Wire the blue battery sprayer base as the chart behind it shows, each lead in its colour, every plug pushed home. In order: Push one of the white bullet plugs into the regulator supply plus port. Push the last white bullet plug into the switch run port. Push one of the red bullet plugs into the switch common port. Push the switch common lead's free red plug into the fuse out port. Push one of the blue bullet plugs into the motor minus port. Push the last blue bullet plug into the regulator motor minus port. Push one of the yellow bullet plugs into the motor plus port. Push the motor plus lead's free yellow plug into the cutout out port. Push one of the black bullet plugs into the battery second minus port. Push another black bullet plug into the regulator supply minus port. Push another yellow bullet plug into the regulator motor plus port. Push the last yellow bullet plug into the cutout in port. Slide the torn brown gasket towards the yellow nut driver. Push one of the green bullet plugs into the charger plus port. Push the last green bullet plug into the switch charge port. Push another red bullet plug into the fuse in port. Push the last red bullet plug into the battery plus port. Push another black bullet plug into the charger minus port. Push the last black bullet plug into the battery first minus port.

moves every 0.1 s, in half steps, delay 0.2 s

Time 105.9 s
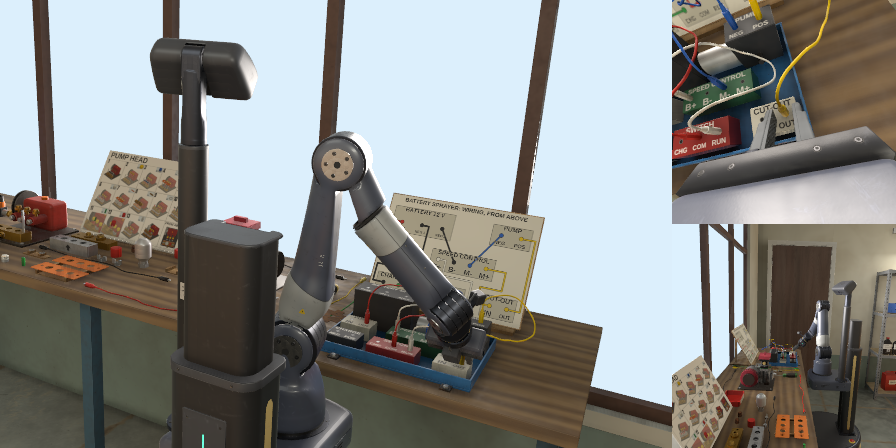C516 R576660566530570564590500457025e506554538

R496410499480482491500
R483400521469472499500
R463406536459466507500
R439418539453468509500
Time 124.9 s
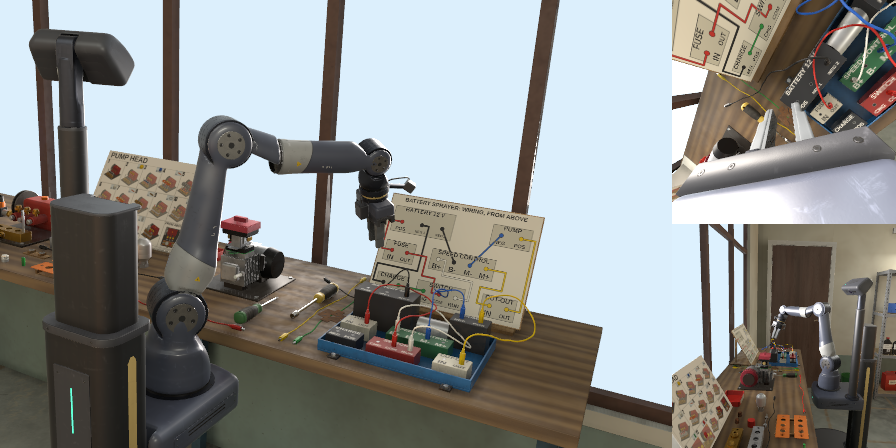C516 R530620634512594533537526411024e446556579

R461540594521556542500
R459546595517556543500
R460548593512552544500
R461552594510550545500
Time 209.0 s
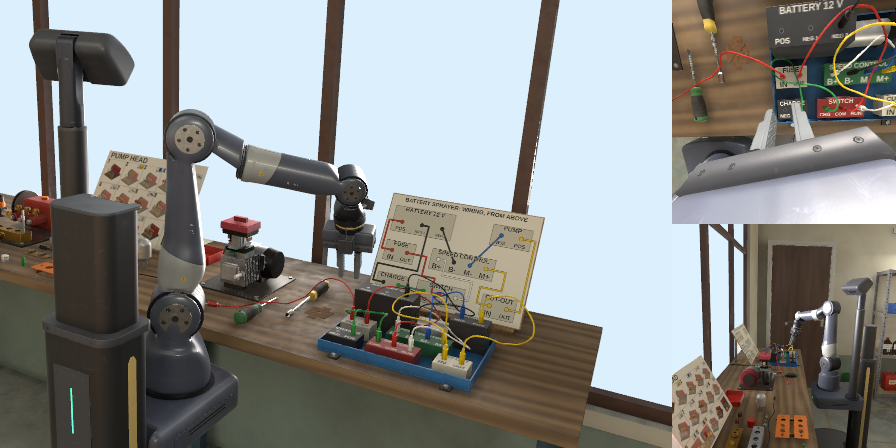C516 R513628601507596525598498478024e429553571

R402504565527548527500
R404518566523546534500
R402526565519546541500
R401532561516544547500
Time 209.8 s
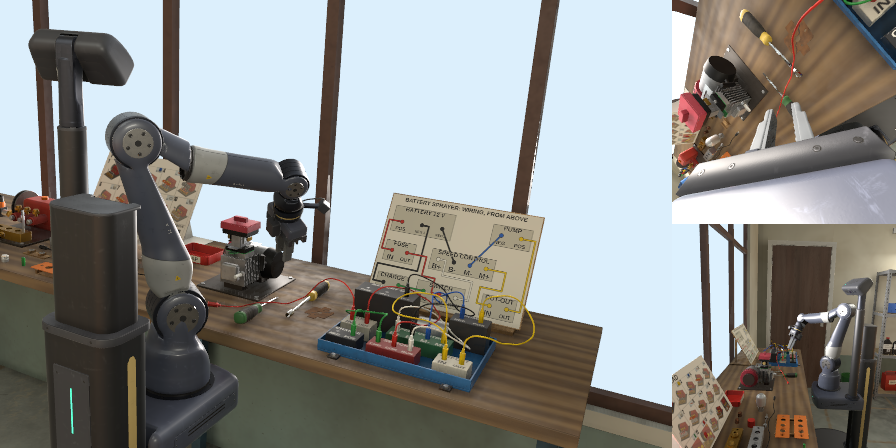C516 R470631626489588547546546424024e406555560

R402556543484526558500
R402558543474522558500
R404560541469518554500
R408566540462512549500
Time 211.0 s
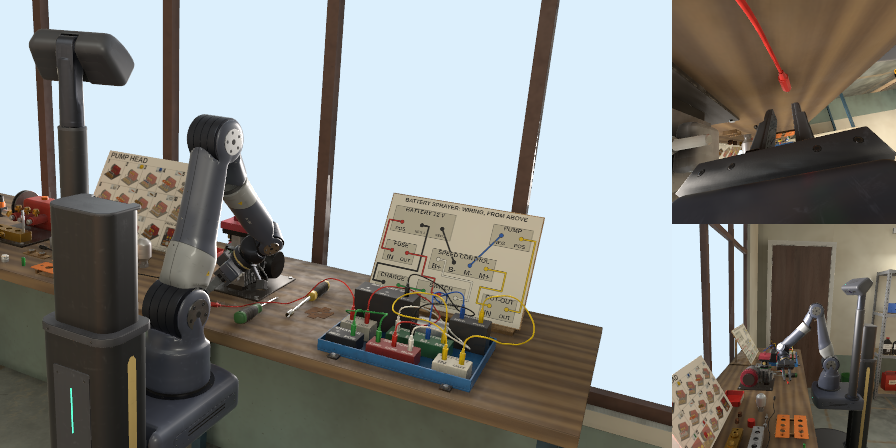C516 R424666648431571513483501401024e439558596

hold
hold
R493490496505496497500
R483478492510488494500
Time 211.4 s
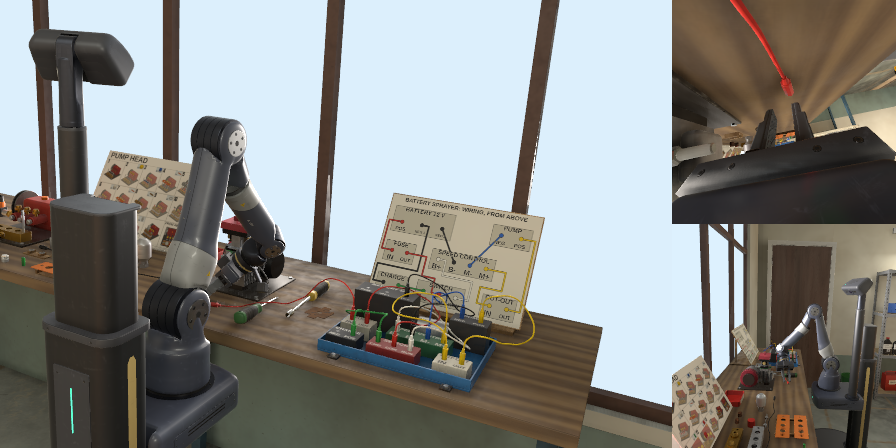C516 R424667648430571512482500402024e440558597

R480468487518468484500
R481464483527448471500
R492468484533430467500
R506476485532420462500
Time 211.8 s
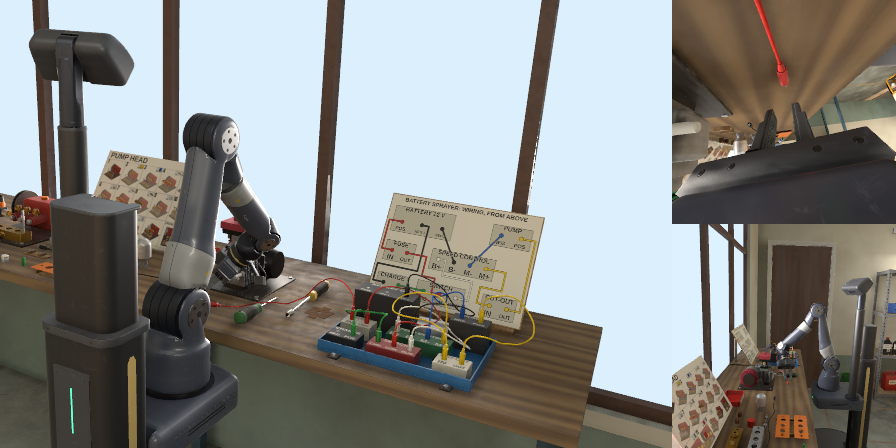C516 R421663647434574510495509401024e436556592

R518484486528414461500
R524488487521412464500
R526494488515412464500
R527496488508410465500
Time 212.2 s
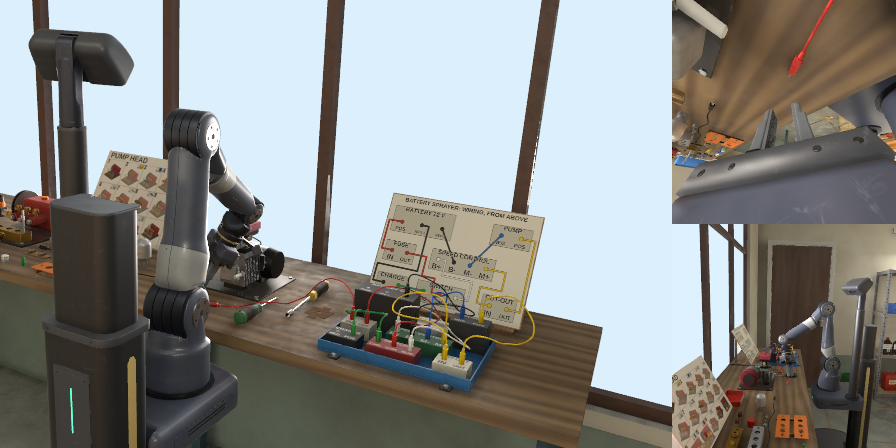C516 R422658643456589496555524420024e429554582

R527498488502408466500
R527502492498408467500
R524504493491408469500
R520504494485408470500
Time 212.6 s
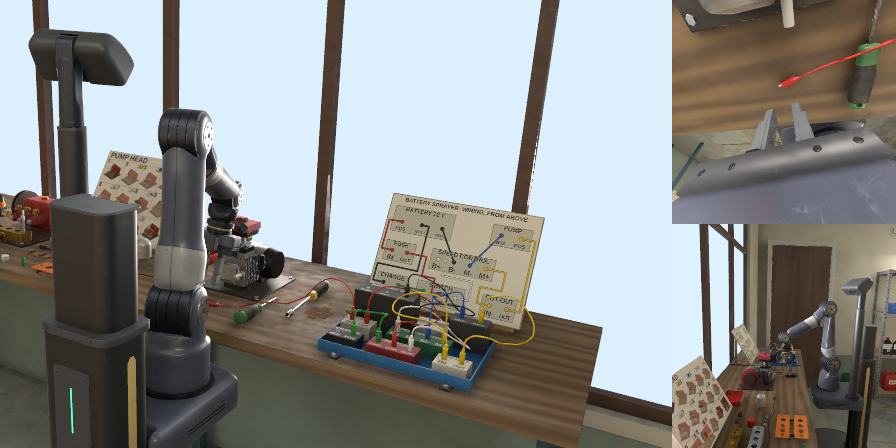C516 R428657641494598482599504486024e425553582

R515506497481410469500
R510510500476412470500
R503516503468414470500
R497520505464416469500
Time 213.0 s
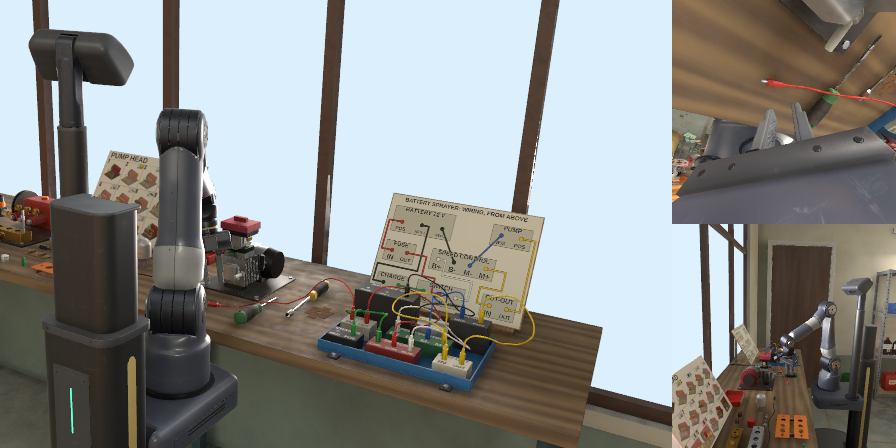C516 R432658640527594478587486547024e423554585

R492524508466426471500
R488528509469442476500
R490528506475464484500
R495524503483482492500
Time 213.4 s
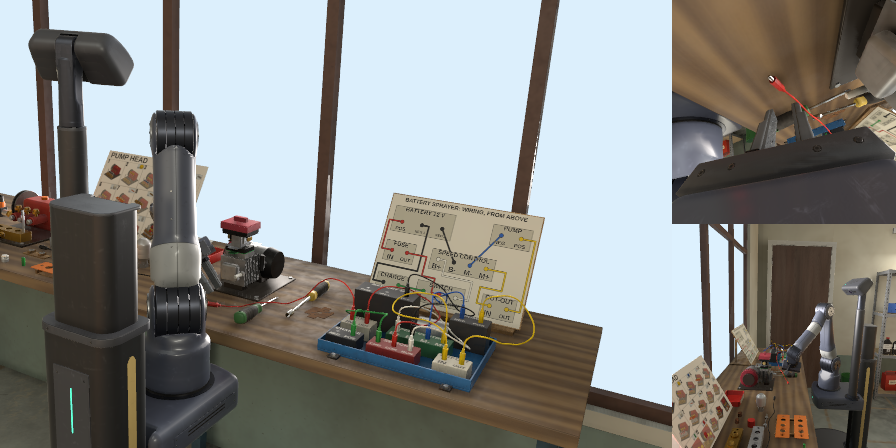C516 R432662642560578484538489592024e416557595

R498516500493492496500
hold
hold
hold
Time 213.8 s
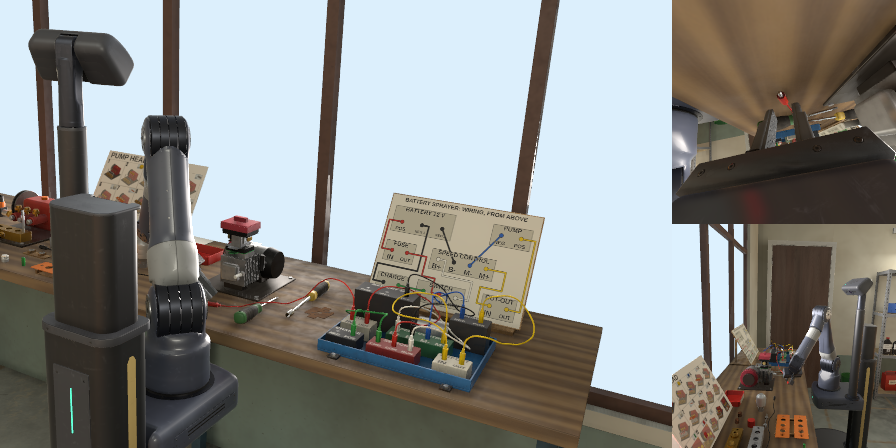C516 R430667643569571486519500598024e410560603

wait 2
R502498499
hold
R502500499
R502500499
hold
R502500499
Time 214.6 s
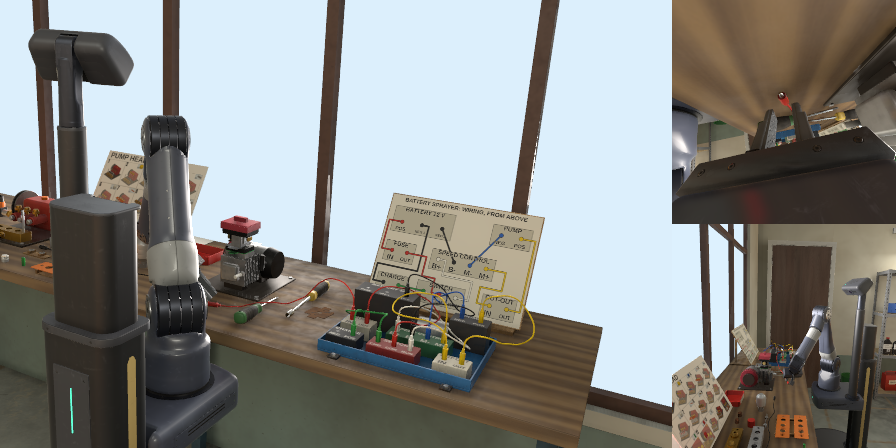C516 R430667643569571486519500598024e411560603

R504508501500498500500
R507518504500496500500
R507518504
R504512501
R500508500
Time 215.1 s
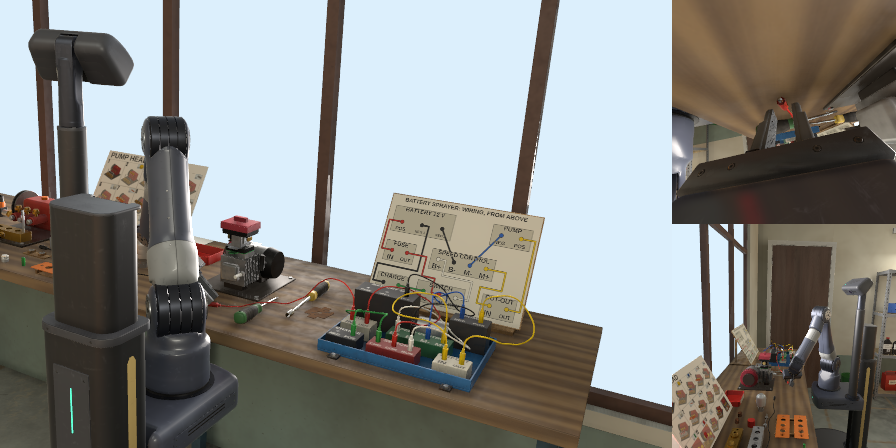C516 R431670643570571487518500598024e410561604

R500508500
R500508500
R502506499
R502506499500500500475
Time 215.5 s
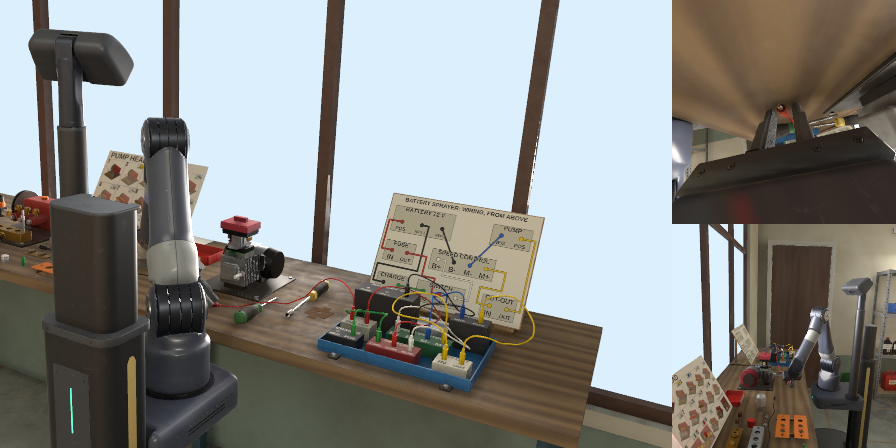C516 R431672644570571488518500598024e409562606

hold
hold
hold
hold
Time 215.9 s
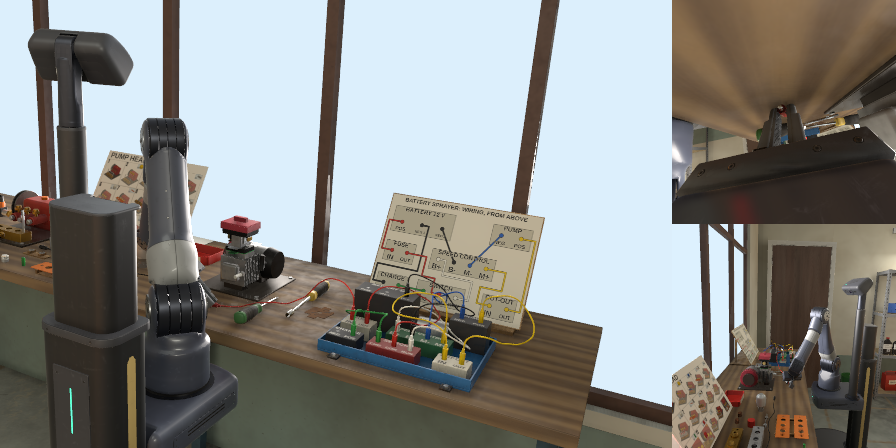C516 R431672644570570487518500598011e409562607

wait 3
R513494499505504503500
R525478498509508506500
R548452495516520510500
R567434493525532514500
R581424488534544520500
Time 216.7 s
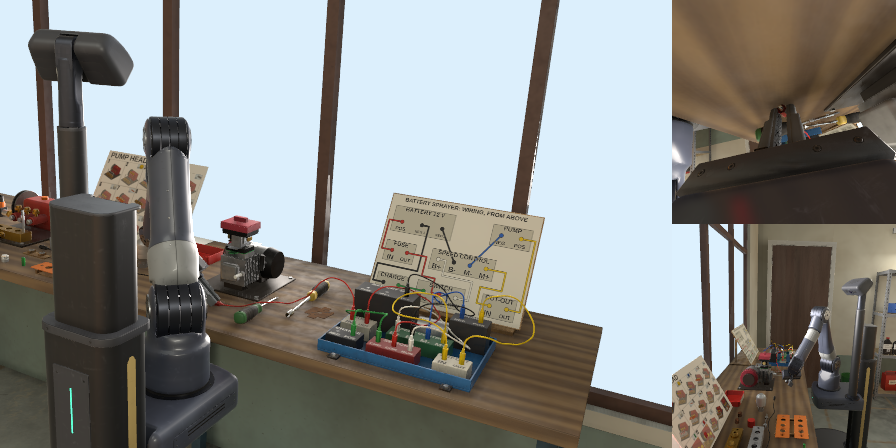C516 R433670644568572487521498598010e412560604

R584422485541550528500
R584422485546552531500
R581422488548550532500
R581422496552548533500
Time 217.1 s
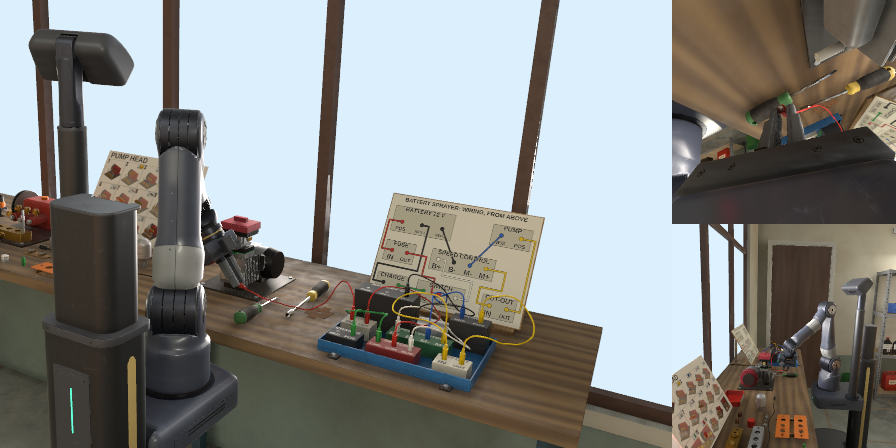C516 R450654641550586488552481583010e424553581

R581426507553544529500
R588428519556540525500
R594432526557538522500
R604442529553534519500
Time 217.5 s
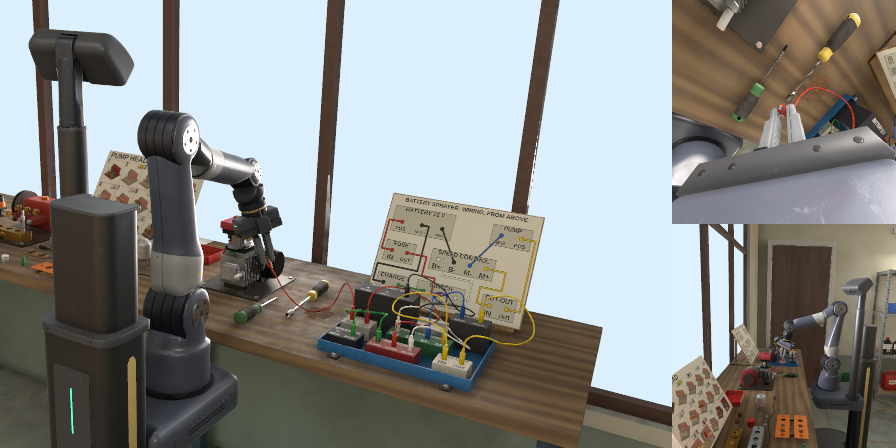C516 R467638641526596510583473549010e421553562

R611454526548532515500
R620466516545532511500
R621478500541532508500
R622492479539536509500
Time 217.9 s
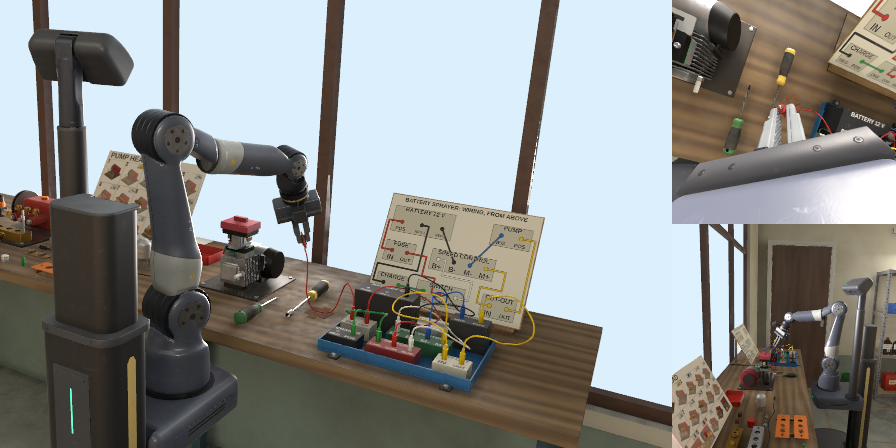C516 R489625647518589542596474513010e420553566

R616510462537538509500
R600530443531538509500
R580550432525538514500
R548568444517530516500
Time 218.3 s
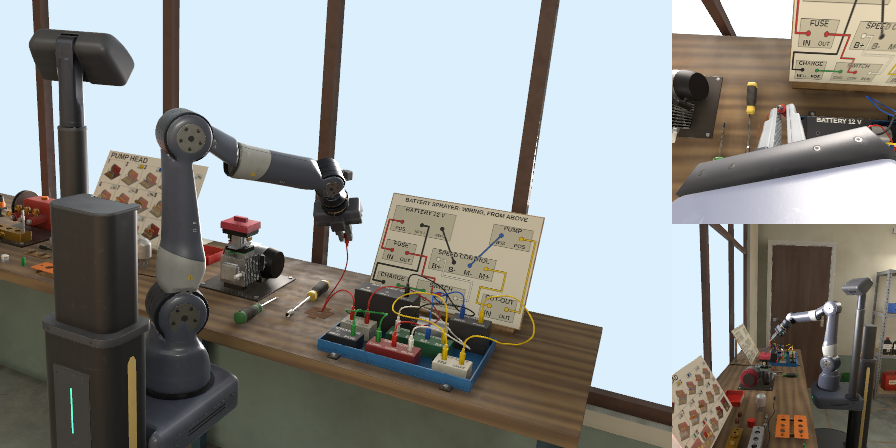C516 R516622643526575561596482481010e429553572

R521572464507518516500
R506558483501510515500
R501538496498502510500
R498518501
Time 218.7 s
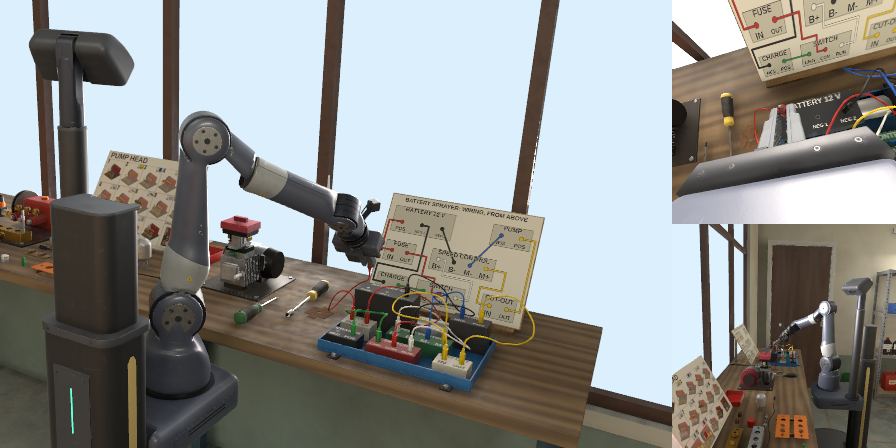C516 R528635632532570564591496458010e438554574

hold
R498502501
hold
hold
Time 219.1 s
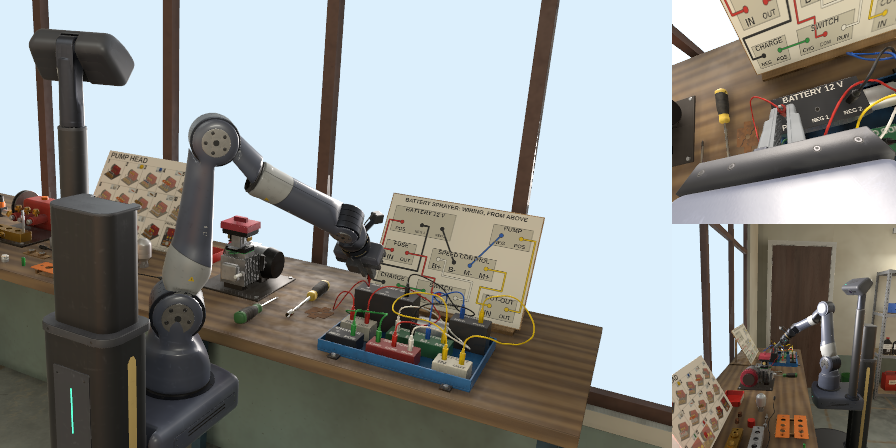C516 R528640631530571563591500457010e442554575

hold
hold
hold
R500486500500500498500
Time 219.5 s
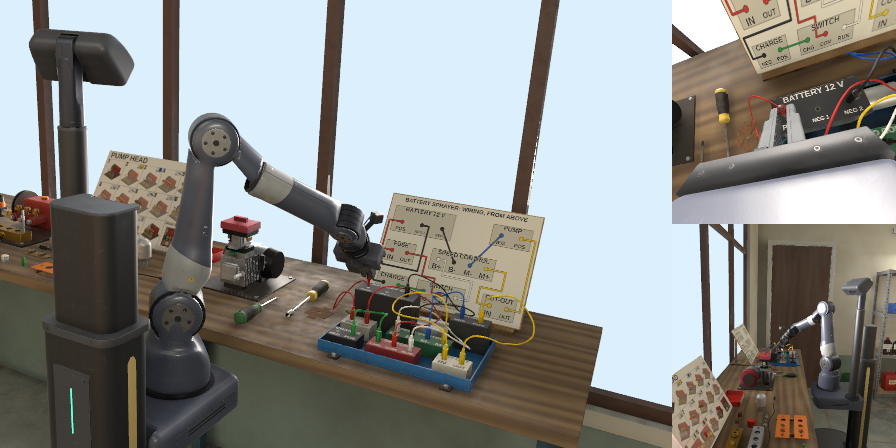C516 R528640631530571563591500458010e442554575

R495468497499498494500
R476444488490492489500
R455428483478486487500
R425440486463478489500
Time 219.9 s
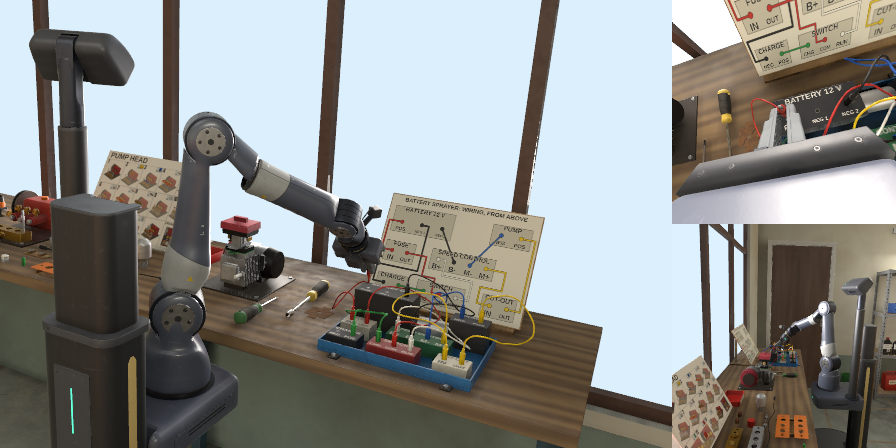C516 R527636631531571563591496459010e439554574

R403464494454474495500
R391486501451472497500
R386504506449468496500
R382518511449464496500
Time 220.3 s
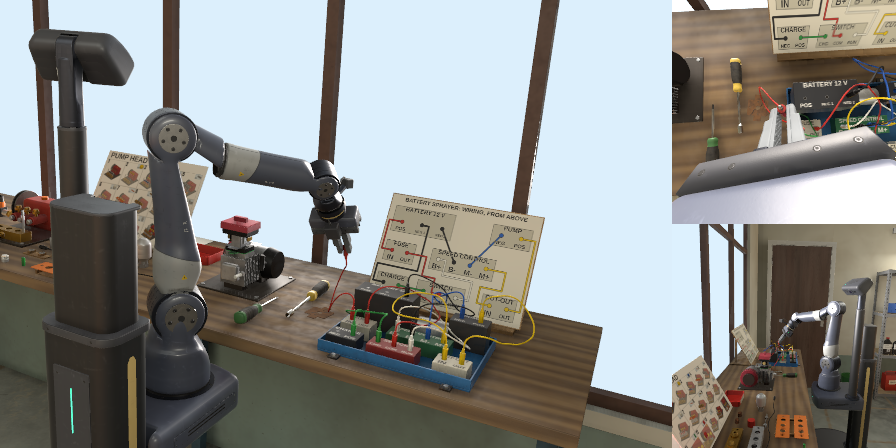C516 R509624628528585546596480478010e421553569

R385526516454464495500
R388534521455460491500
R390540521455456489500
R394546522458454488500
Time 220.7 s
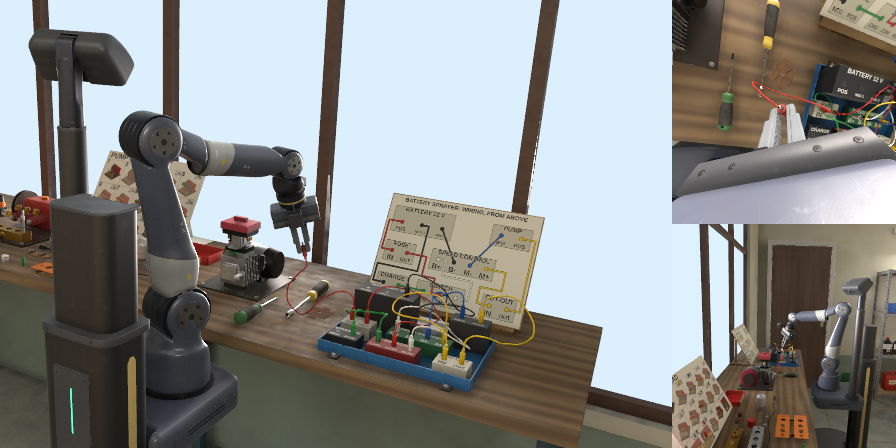C516 R481629631525596515595473518010e415554559

R396550523460452485500
R398554521461450483500
R400558522459450480500
R405564521460450478500
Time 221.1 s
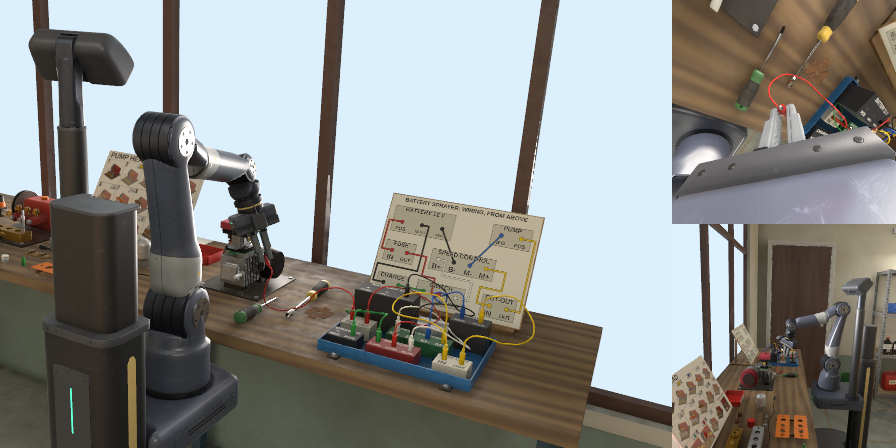C516 R459639636536593496577473558010e423553561

R405570521458448476500
R409574520460452476500
R418580518462458479500
R433580513467468482500
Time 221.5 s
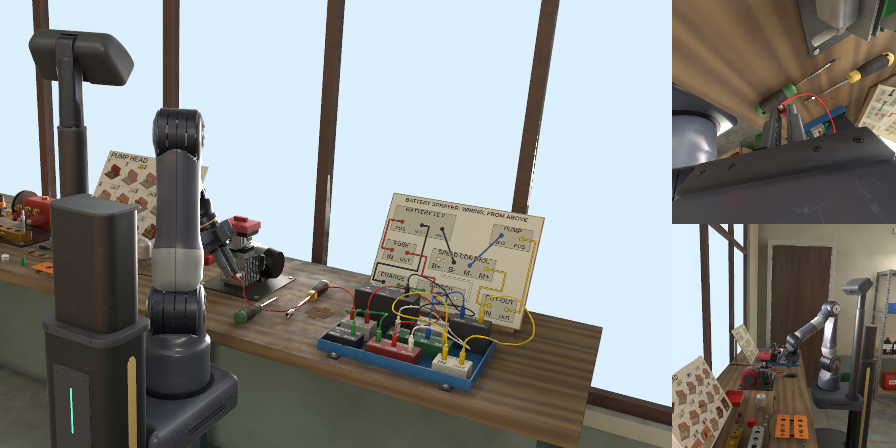C516 R441651640554583488549481585010e424553577

R451572509474478488500
R470554505481488493500
R487536501488496497500
R497522497494498501500
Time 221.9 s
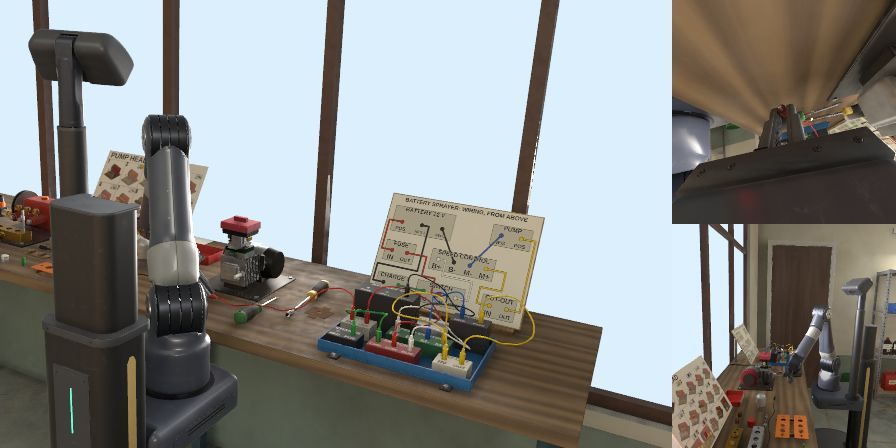C516 R428667643568572483527497596010e411559602

R500512498498500501514
R500506498500500500500
hold
hold
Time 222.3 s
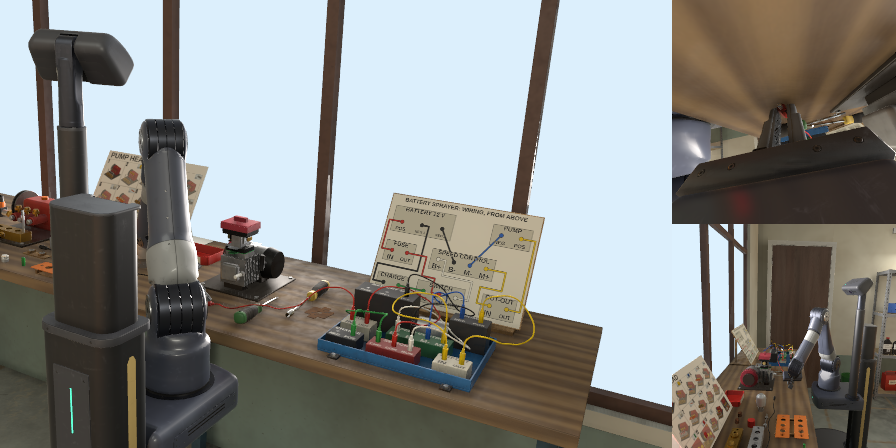C516 R427671643568571481526500596017e408563608

hold
hold
hold
hold
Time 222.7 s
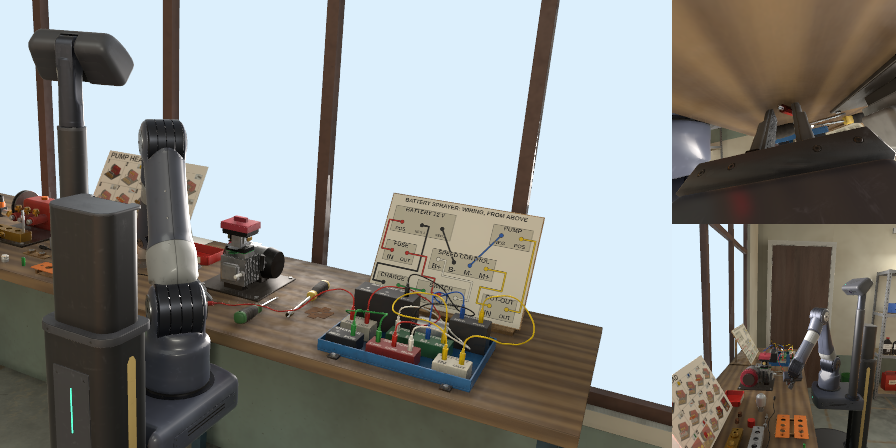C516 R427671643568570481526500597024e408563608

R502488499
R502476499
R502466500
R500462500
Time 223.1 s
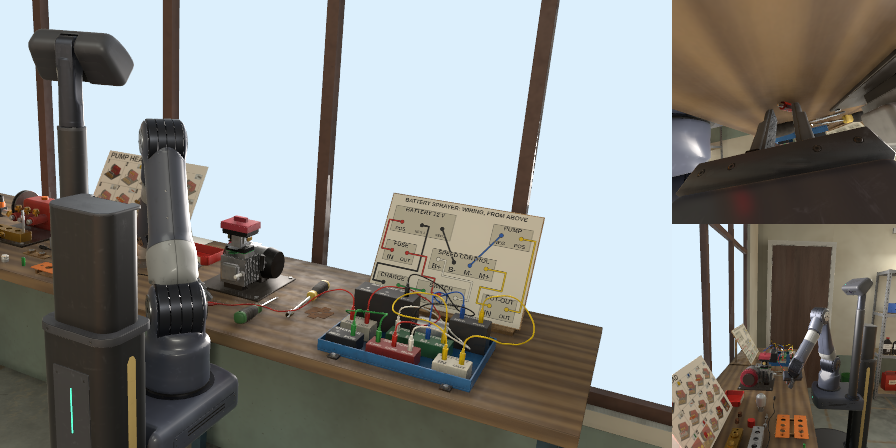C516 R427670643568570481526500596024e408562607

R500476498
R502492499
hold
hold
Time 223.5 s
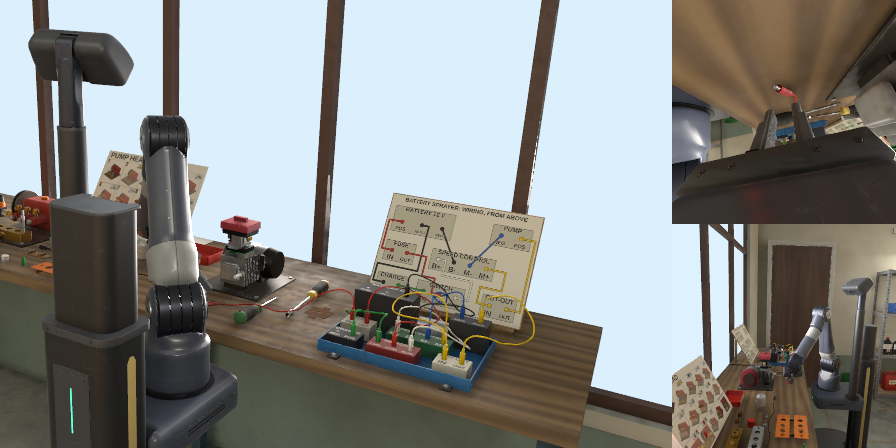C516 R427664643568571481526500597024e410560603

R500490500507506504500
R500478502514516510500
R501470502523534516500
R502470500532554522500
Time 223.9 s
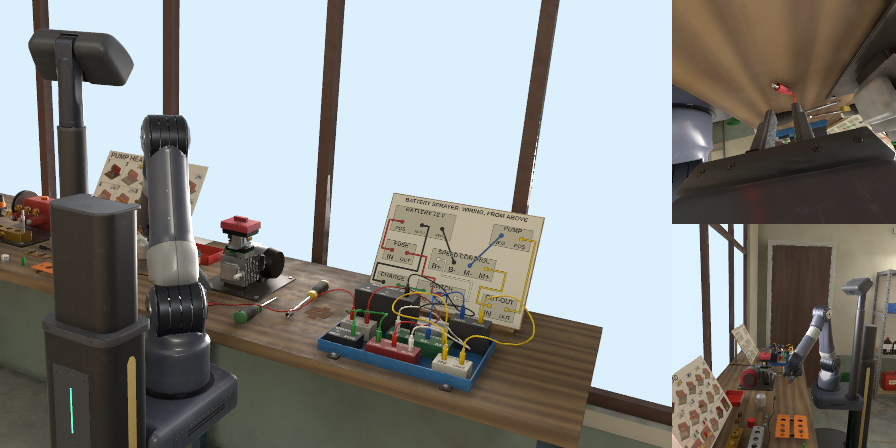C516 R427662643566573482530497595024e411559602

R501474496533570526500
R498480491529580527500
R495486488523584526500
R491490486517584525500
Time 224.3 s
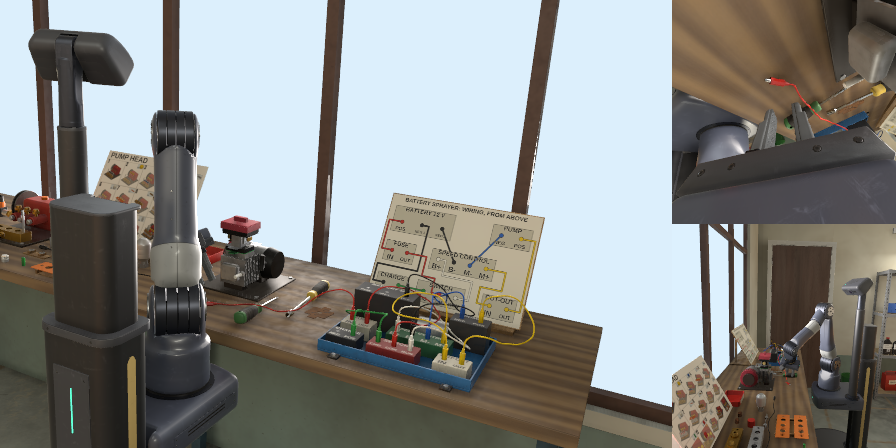C516 R427657643542587475569487571024e418556593

R487494487512586526500
R487496487507586524500
R486496489500588525500
R489498493496588526500
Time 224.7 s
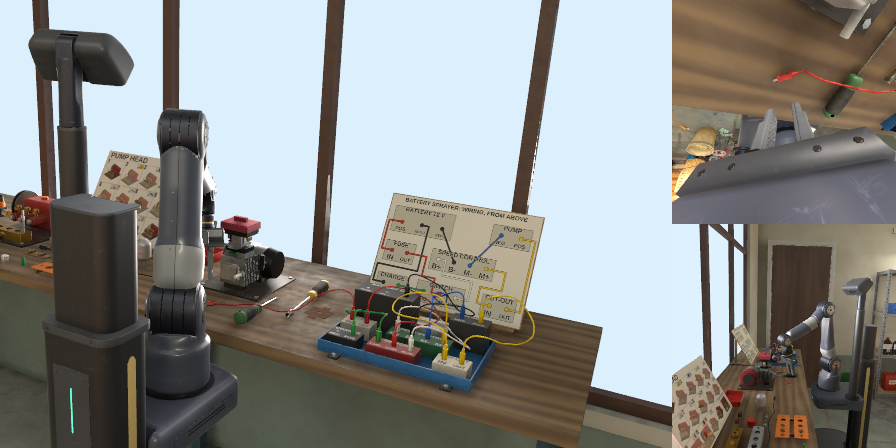C516 R424655640506595470599498512024e423554587

R497502497493586523500
R503504497486586523500
R511506498482586524500
R519512498478584526500
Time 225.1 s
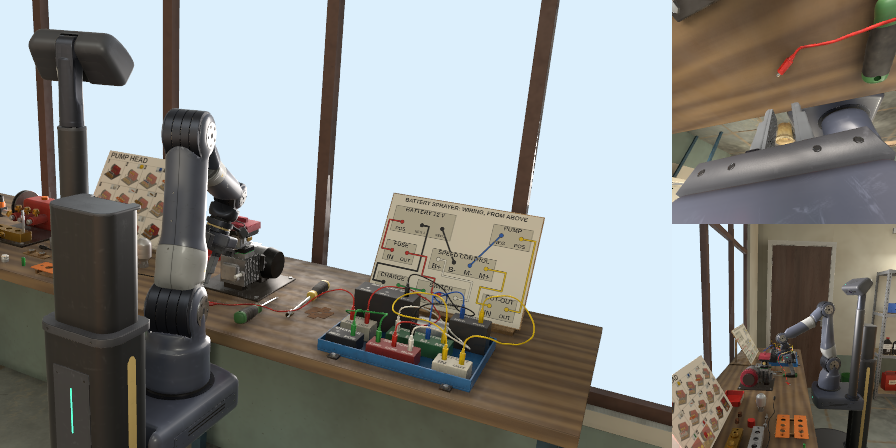C516 R422655639469592475584514447024e427554585

R523518499473582527500
R524526502471574526500
R519538515474548523500
R510548529480522516500
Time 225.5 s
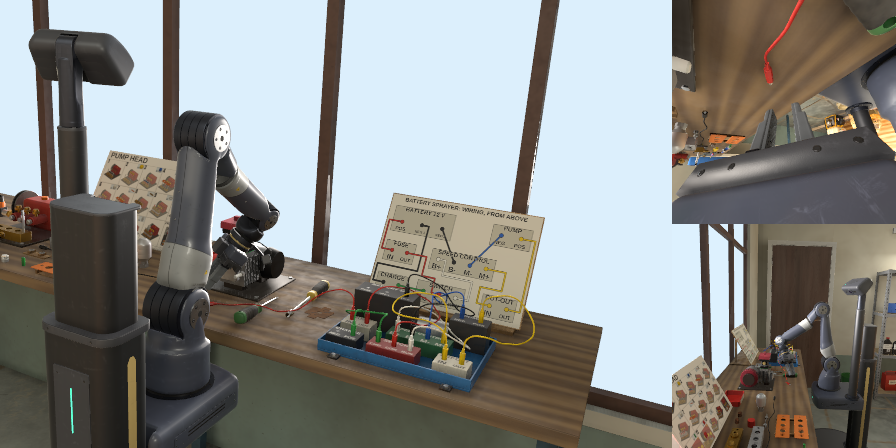C516 R426658639440579489532511406024e433555589

R501538529488504507500
R495520521495496503500
R495508511500494500500
R500502502
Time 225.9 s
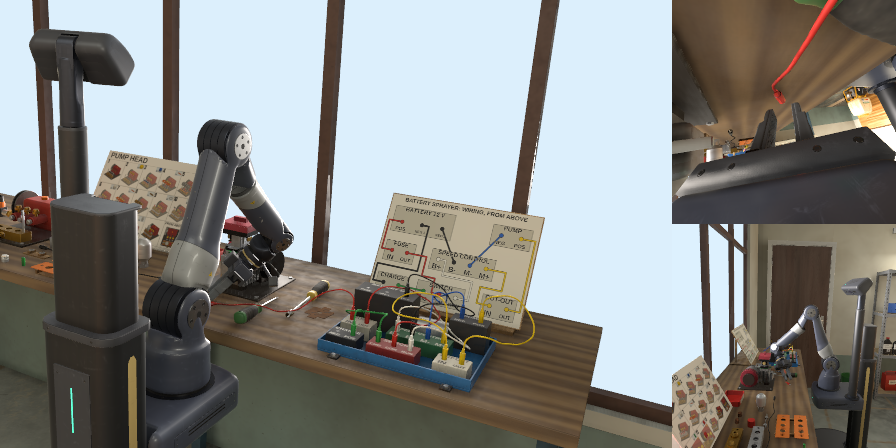C516 R427667645430571489516500401024e442560602

hold
hold
R499510494
R500518490498502500500
R500516492
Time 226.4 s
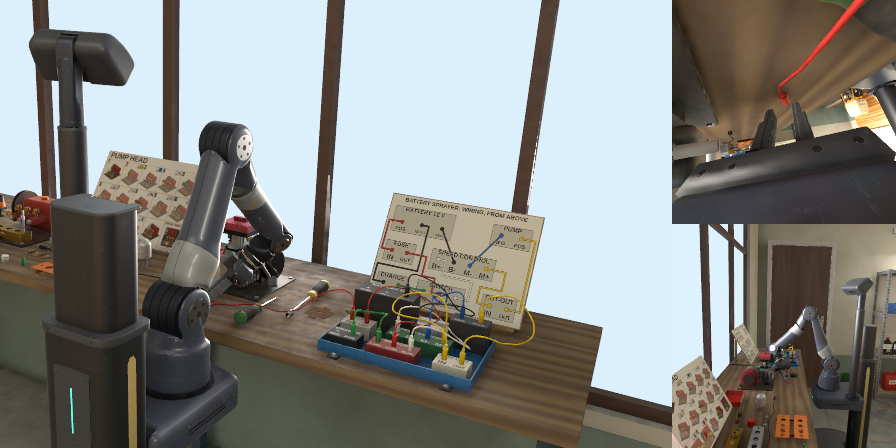C516 R427667646431571488518501402024e443561605

R500512498500500500500
R500512500
R498512500
R496514499
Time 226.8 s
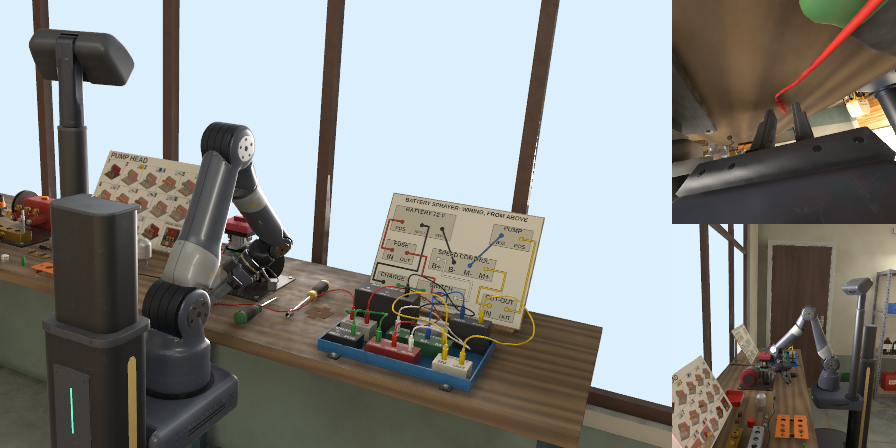C516 R427670644431571489517501401024e444562606

R497514497495498503475
R495512497
hold
hold
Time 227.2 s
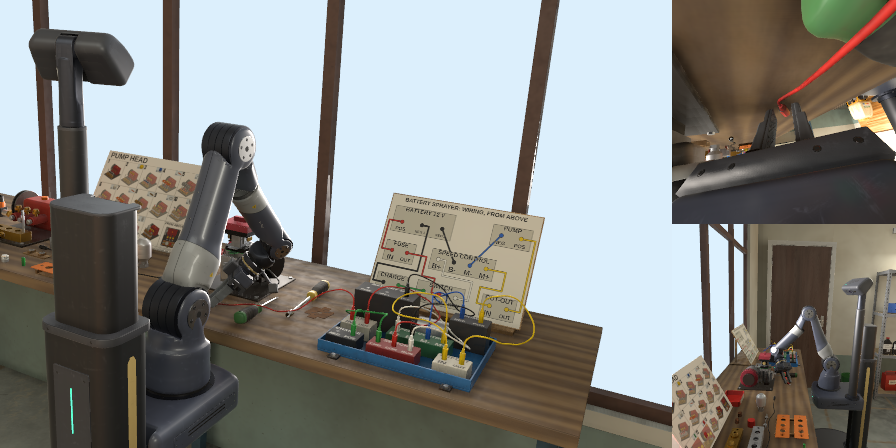C516 R428671645431572491516503401020e444562606

hold
hold
R496496491494498501500
R501480486498500500500
R521450491516506493500
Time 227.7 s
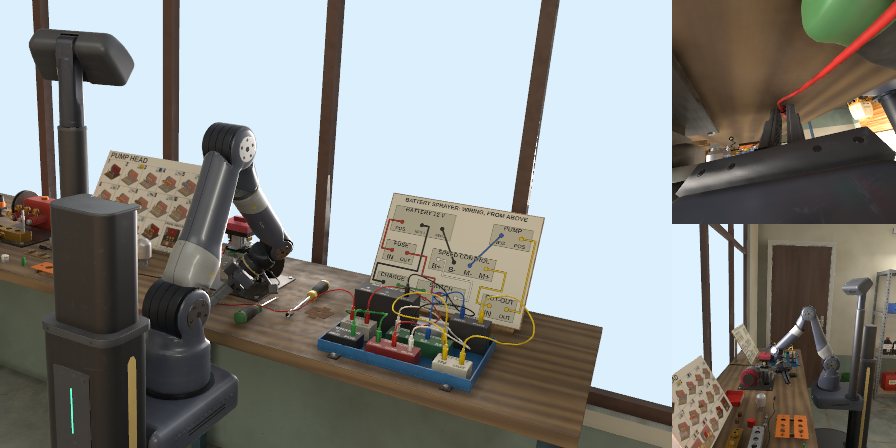C516 R428671644431572490516501401010e444562605

R544428496532510485500
R566426507544508478500
R581434521552504473500
R590442527551498469500
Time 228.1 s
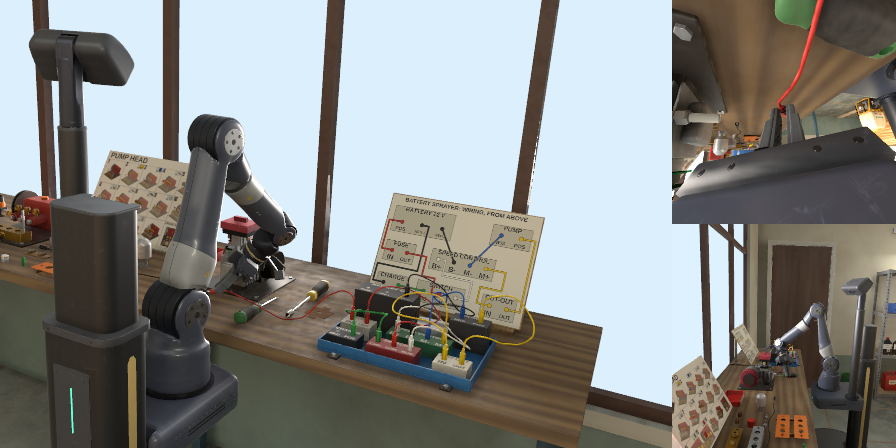C516 R434660643436577505512517402010e440557593

R594448528549494466500
R598452527546492463500
R601456524542492461500
R600460520539490458500
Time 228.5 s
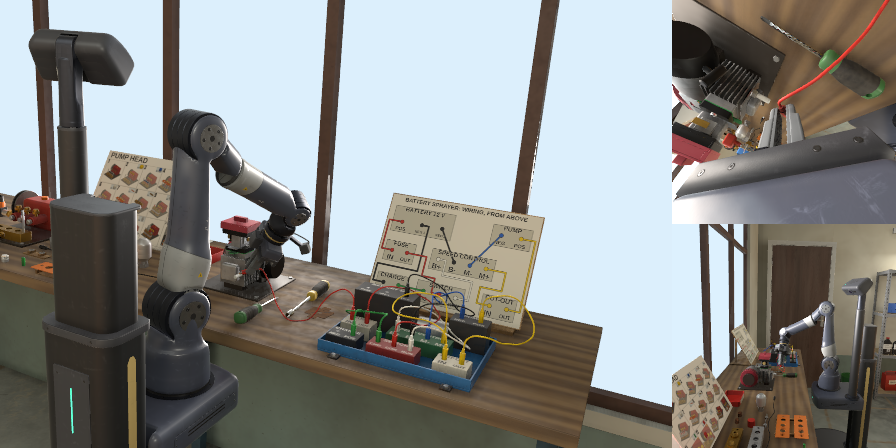C516 R457646650458582538525551418010e432553577

R601462516535490457500
R604464512529488454500
R605466506526486453500
R605468498522486450500
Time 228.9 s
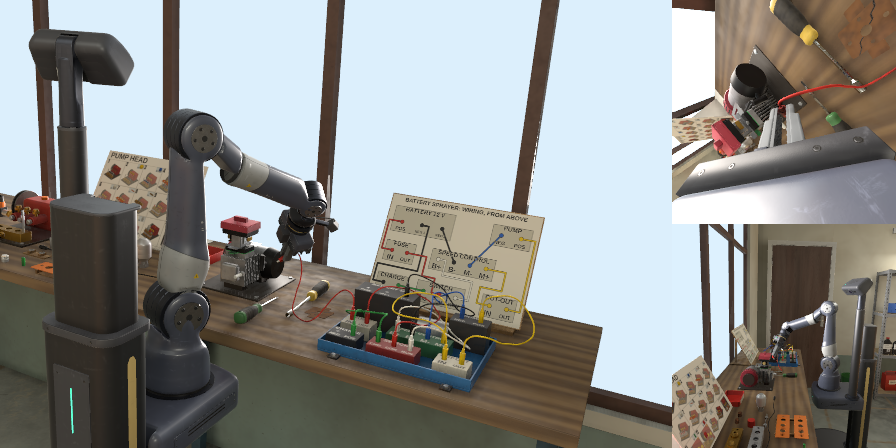C516 R477639653477580556546560434010e431553575

R607470492519488447500
R602472485515488446500
R603474475509486443500
R597480461503488443500
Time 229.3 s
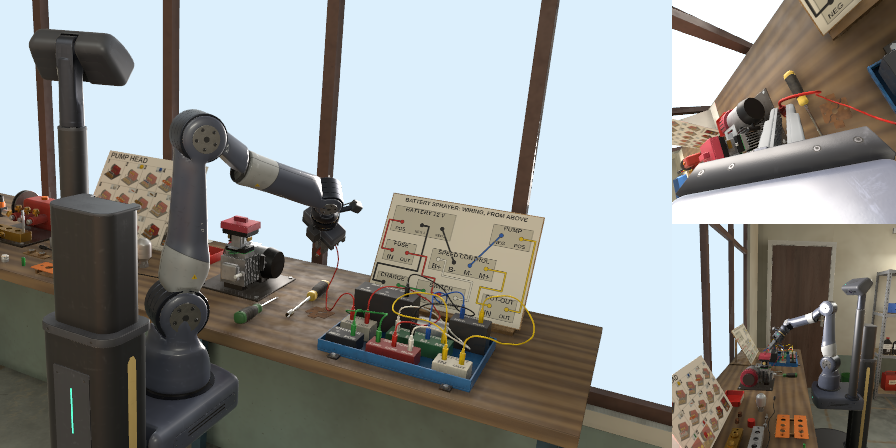C516 R500632653500574567573546450010e434553575

R592486450499490444500
R579500434494492447500
R563516424490496456500
R534536434491500479500
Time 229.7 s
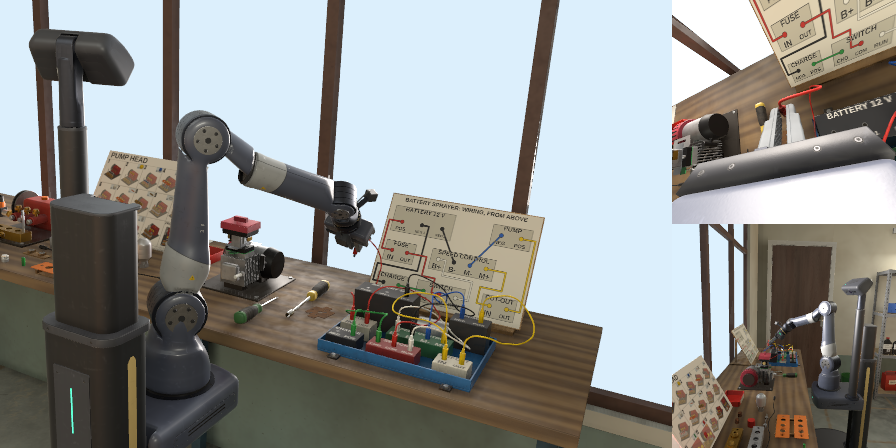C516 R521628644524567570590511458010e436554575

R510552451492504500500
R500548475494504509500
R499534494496502507500
R500516502
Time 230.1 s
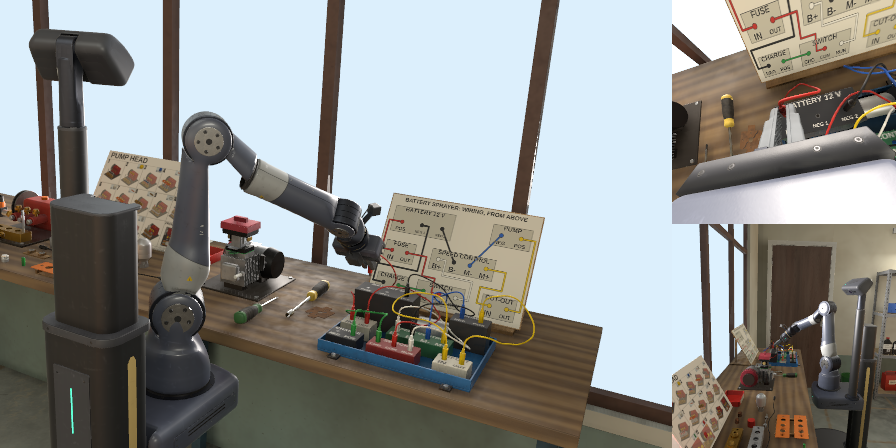C516 R528636631532568566591498458010e438554574

R500504502500500502500
hold
hold
hold
